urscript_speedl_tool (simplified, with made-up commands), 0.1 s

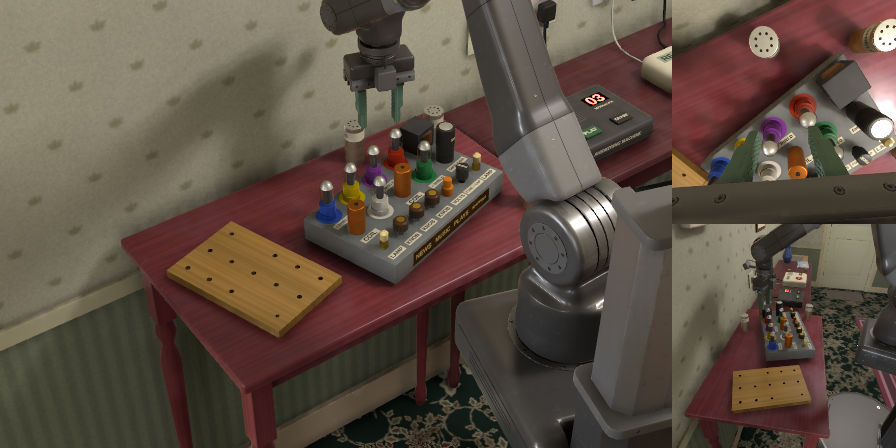R 41 1071 1612, 0 100 0, 96 0 29, 49. Camera 2025, -2 63 78, 100 3 0

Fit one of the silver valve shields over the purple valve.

speedl(in_tool([0.213, -0.033, 0.072, 0.00, 0.00, 0.00]), a=5)
rq_move(141)
